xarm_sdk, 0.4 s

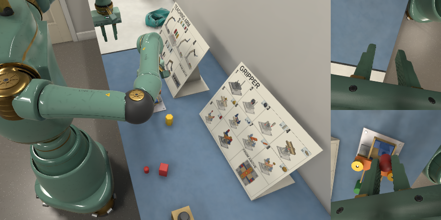R 480 -86 160, -2 0 -100, -83 -56 2, 18. L 373 174 259, 0 1 -100, -100 0 0, 33. Base. Camera 316 -755 847, 20 61 -77, 95 -31 0
right.set_servo_cartesian([480.0, -86.4, 160.0, 179.1, 0.5, -56.0])
right.set_gripper_position(142)
left.set_servo_cartesian([373.4, 174.1, 259.2, -179.8, 0.6, -90.2])
left.set_gripper_position(255)
base.move(0.0, 0.0, 0.0)

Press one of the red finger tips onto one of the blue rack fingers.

right.set_servo_cartesian([485.9, -82.8, 159.4, 179.5, 0.3, -56.0])
right.set_gripper_position(79)
left.set_servo_cartesian([373.4, 174.1, 259.2, -179.7, 0.6, -90.2])
